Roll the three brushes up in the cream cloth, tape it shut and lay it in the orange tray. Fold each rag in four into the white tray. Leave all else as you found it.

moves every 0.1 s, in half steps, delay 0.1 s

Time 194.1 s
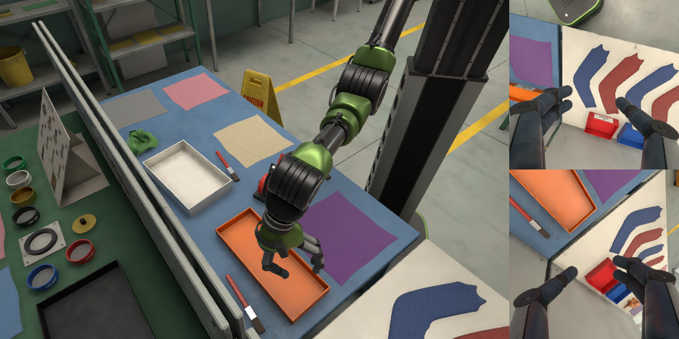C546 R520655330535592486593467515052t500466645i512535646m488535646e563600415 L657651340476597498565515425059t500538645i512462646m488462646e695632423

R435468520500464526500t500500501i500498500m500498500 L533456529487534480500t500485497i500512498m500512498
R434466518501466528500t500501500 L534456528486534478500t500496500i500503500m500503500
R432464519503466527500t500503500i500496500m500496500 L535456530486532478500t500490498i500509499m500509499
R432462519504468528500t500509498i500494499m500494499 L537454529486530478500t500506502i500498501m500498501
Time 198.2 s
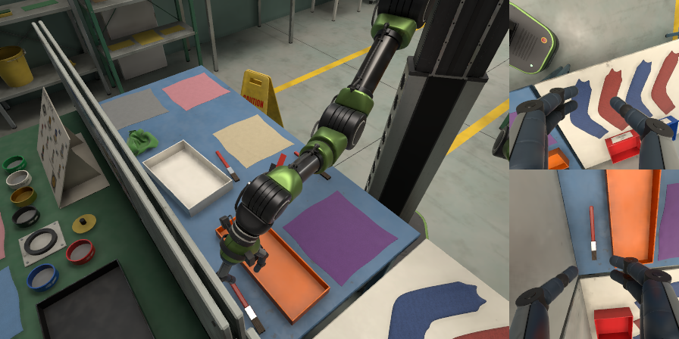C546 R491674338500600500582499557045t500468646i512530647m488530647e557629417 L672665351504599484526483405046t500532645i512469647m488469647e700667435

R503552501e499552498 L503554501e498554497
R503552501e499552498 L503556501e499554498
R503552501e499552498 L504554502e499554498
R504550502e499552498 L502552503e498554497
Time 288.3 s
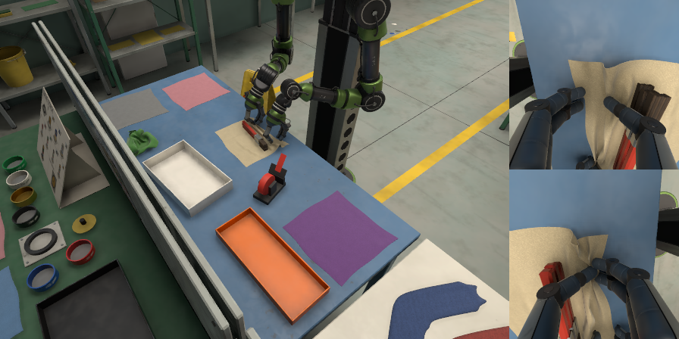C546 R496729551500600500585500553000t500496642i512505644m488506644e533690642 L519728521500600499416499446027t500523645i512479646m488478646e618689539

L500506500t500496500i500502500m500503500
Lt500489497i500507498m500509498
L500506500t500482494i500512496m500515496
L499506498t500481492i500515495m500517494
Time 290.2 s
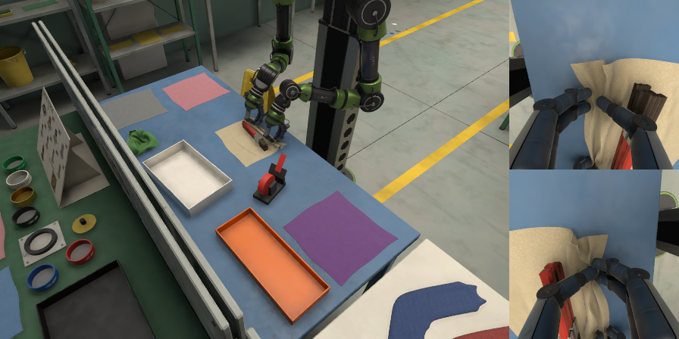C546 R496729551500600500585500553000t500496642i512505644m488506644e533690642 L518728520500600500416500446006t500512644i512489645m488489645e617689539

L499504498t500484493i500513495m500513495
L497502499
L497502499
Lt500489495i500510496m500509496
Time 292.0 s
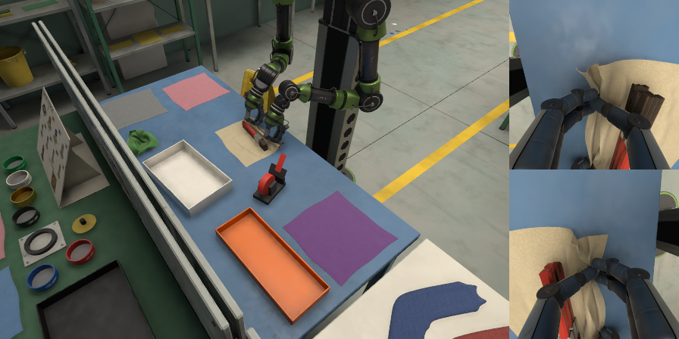C546 R496729551500600500585500553000t500496642i512505644m488506644e533690642 L517729519500600500416500446000t500503641i512497644m488497644e616689539

L501504502
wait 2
L500502500
R500500500 L500500500
R500496500 L499496498
R500492500 L497492499502500499500
R499486498502498499500 L496486498
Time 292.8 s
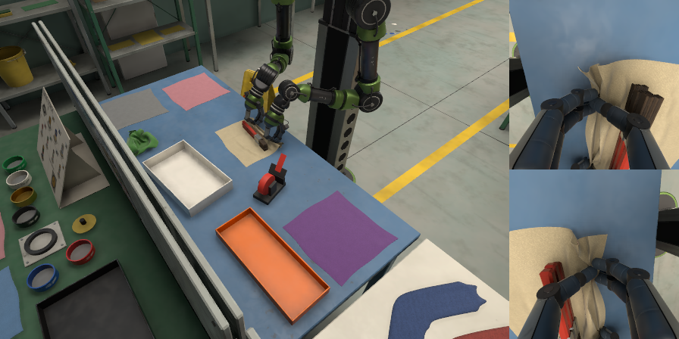C546 R496729551500600500585500553000t500496642i512506644m488506644e533690642 L517729519500600500416500446000t500502641i512497644m488497644e616689539

R499482498 L496482498502502499500i500511495
R496480498 L495480496502502499500
R496480498502500496500 L495480496503500498500
R495480496502500496500 L495480496502500496500m500510495
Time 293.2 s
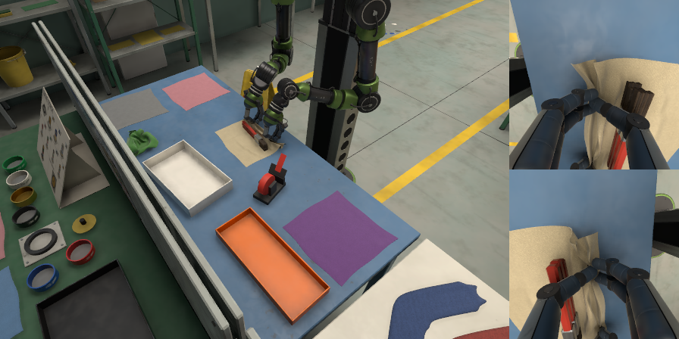C546 R495726551501600501585499553000t500496642i512505644m488506644e533690641 L516726519501600501416501447000t500502641i512497644m488497644e614690539

R495484496502500496500 L495484496502500496500
R496490498 L496490498
hold
hold
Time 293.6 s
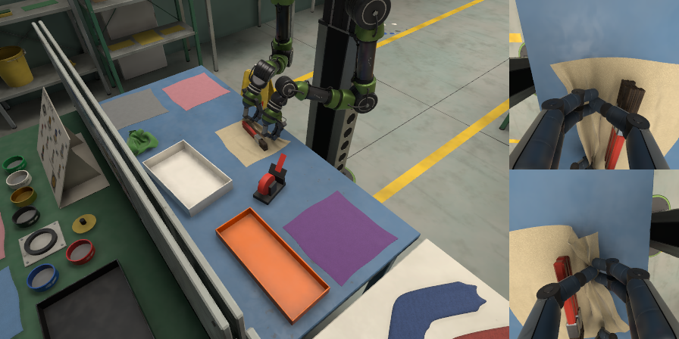C546 R495723550503600502584497553000t500496642i512505644m488506644e533690638 L515723518503600502416504446000t500502641i512497644m488497644e611690539

Lt500490495i500509496m500510496
L504496502499500503500t500496498i500504498m500504498
R500498500 L505494504496500505500t500499500i500502500m500502500
R500496500 L509490506494500509500t500502500i500499500m500499500
R499494498502500499500 L514488510490500514500t500507502i500494501m500494501
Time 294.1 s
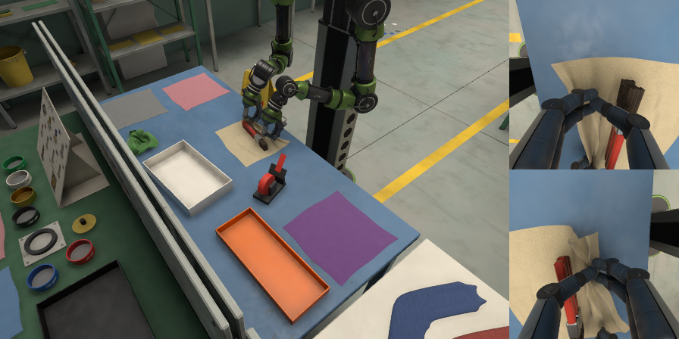C546 R495723550503600502584497553000t500496642i512505644m488506644e533690637 L515723518502600502416503446000t500503642i512497644m488497644e611690539

R499492498501500497500 L517484515487498520500t500510503i500491502m500491502
R498490497501500497500 L519484519486498523500t500511503i500490502m500491502
R496490498501500497500 L521484522486498526500m500493502
R496490498502500496500 L522488524486500526500t500505501i500495501m500495501
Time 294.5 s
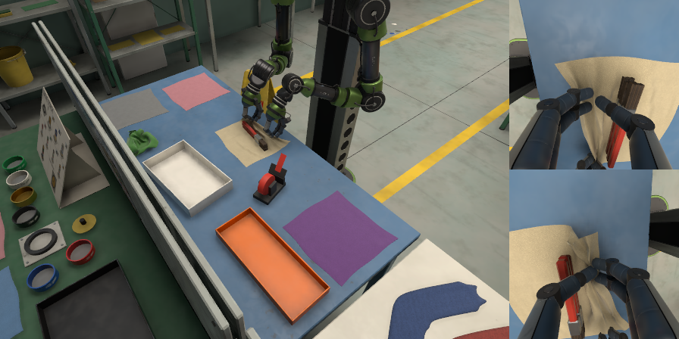C546 R494722550504600502584495553000t500496642i512505644m488506644e532691636 L517721520492600495416491446006t500512645i512489646m488489646e620688538

R496492498 L523494526483500525500m500497500
R496492498502500496500 L524496527484500524500t500503500i500497500m500497500
R495492496 L524500530484500524500
R493492497502500496500 L524502530484500524500t500503500i500497500m500496500
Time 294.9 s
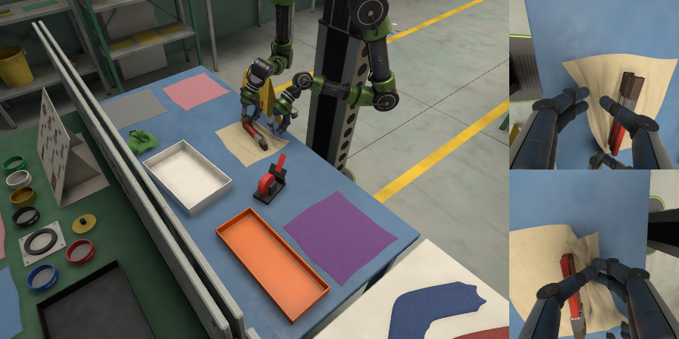C546 R493721549506600504584493553000t500496642i512505644m488506644e532691634 L521719524478596485419473447015t500517645i512485647m488485647e632684532

R493492497 L522506531483500525500m500497500
R492492495502500496500 L522510531484502527500t500503500i500496500m500496500
R492492495502500496500 L520514532486502526500
R491492494504500495500 L520516532486500526500t500503500i500497500m500497500
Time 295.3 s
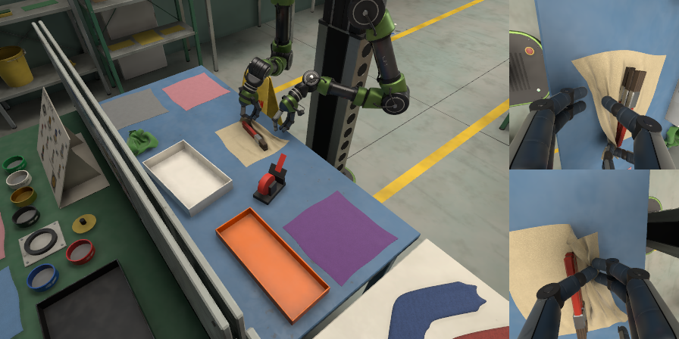C546 R492719548508600505584491553000t500496642i512505644m488506644e531691631 L524720529464590476424457451021t500520645i512482647m488481647e638680520

R492494495504500495500 L518516529486500523500
R492494495 L514514526487500520500t500502500
R493496497502500496500 L510510520491500515500i500499500
R497496499 L507506515495500510500
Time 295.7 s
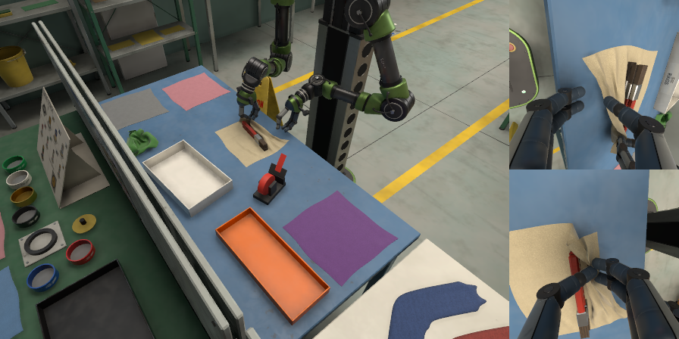C546 R491718547511599507584487553000t500496642i512505644m488506644e530691628 L527722534452582469431443456027t500522645i512479647m488478647e634678506

L504502510
R501498502 L503502505498500501500
hold
L501500502
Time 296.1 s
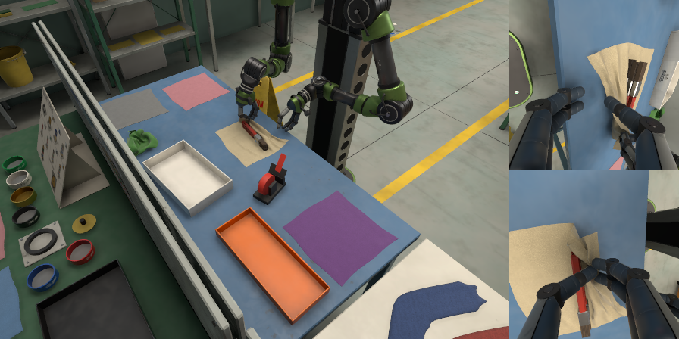C546 R490718547512599508584486553000t500496642i512505644m488506644e529691626 L528723535448579467434438457028t500523645i512478647m488478647e630678503

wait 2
R500498500
R497498499502500496500
R493500497503500493500
R491500494505500490500
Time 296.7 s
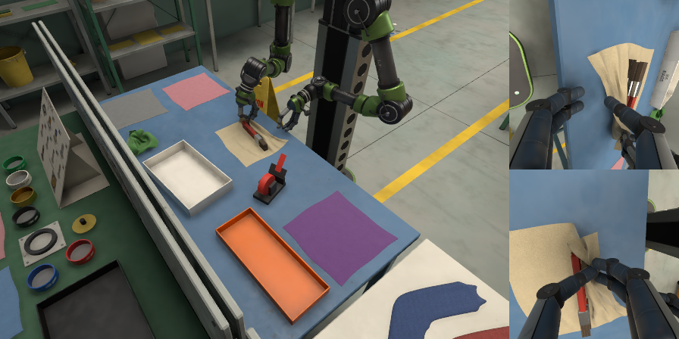C546 R490718547512599508584486553000t500496642i512505644m488506644e529691626 L528723535448579467434439457028t500523645i512478647m488478647e630678503

R487500491507500489500
R486500490509500485500
R485500491509500485500
R485500491509500485500
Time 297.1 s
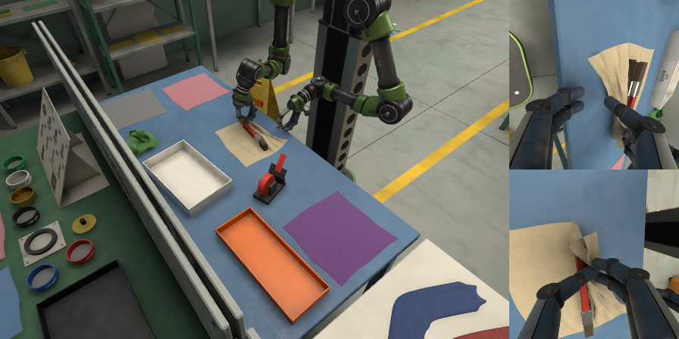C546 R489718545519598512582478552000t500496642i512505644m488506644e527691621 L528723535448579467434439457028t500523645i512478647m488478647e630678503

R485500491509500485500
R487500491509500485500
R489500493509500485500
R490500495509500487500
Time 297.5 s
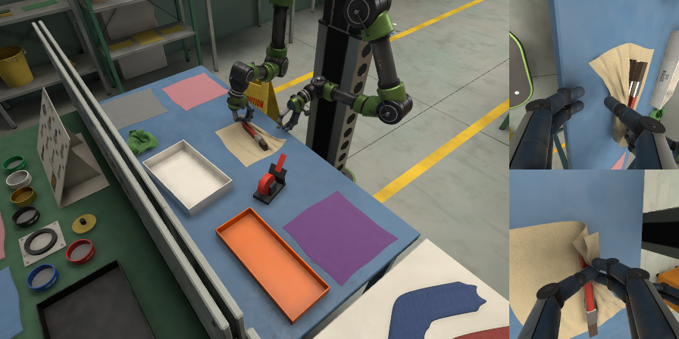C546 R486718544527595517580468551000t500496642i512505644m488506644e523691614 L528723535448579467434439457028t500523645i512478647m488478647e630678503

R492500495506500491500
R494500499504500495500
hold
hold
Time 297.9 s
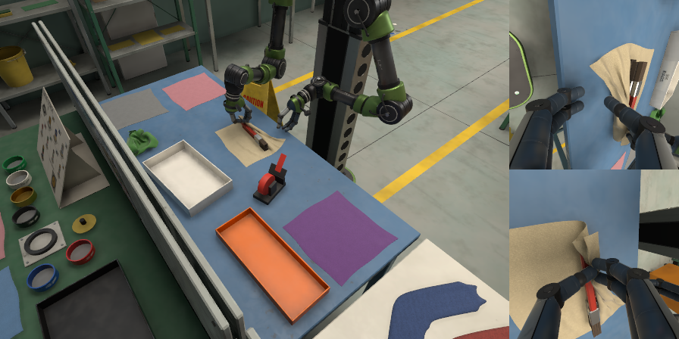C546 R485718542534592521578460549000t500496642i512505644m488506644e520690609 L528723535448579467434439457028t500523645i512478647m488478647e630678503

R501500502
hold
hold
Lt500501500i500499500m500499500
L499498503
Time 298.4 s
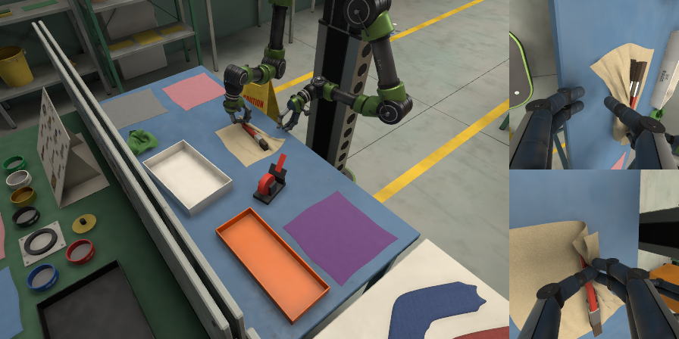C546 R485719542534592522577460549000t500496642i512505644m488506644e520690609 L528723535448579467434439457028t500523645i512478647m488478647e630678503

L497498502501500502500t500503500i500497500m500497500
L492498503
L489498502504500502500
L487496501t500503500i500496500m500496500
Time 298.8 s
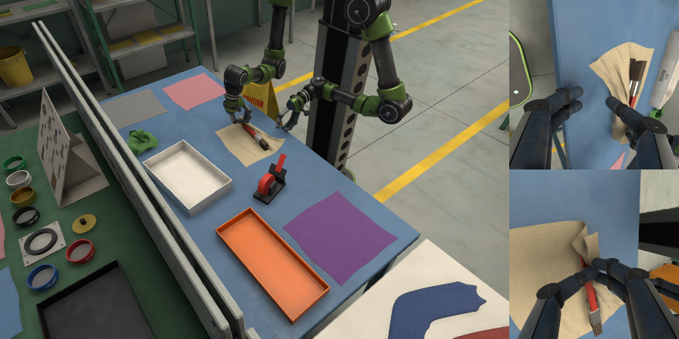C546 R485719542534592522577460549000t500496642i512505644m488506644e520690609 L527723535448579467434438457032t500525645i512476647m488476647e630678503

L487496501504500502500t500503500
L487496501504500502500
L487496501504500502500t500501500i500500499m500500499
L487496501504500502500t500503500i500497500m500497500
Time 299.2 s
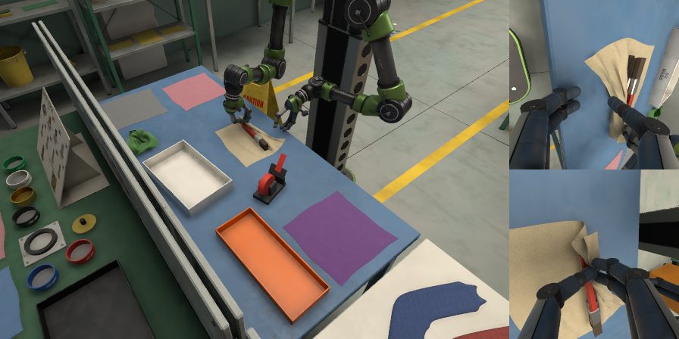C546 R485719542534592522577460549000t500496642i512505644m488506644e520690609 L524722535447579469435439455039t500529646i512472647m488473647e631679506

L488496503506500501500i500497500m500497500
L488496503i500497500
L488496503t500503500i500497500m500497500
L487496501503500501500t500504500i500496500m500496500
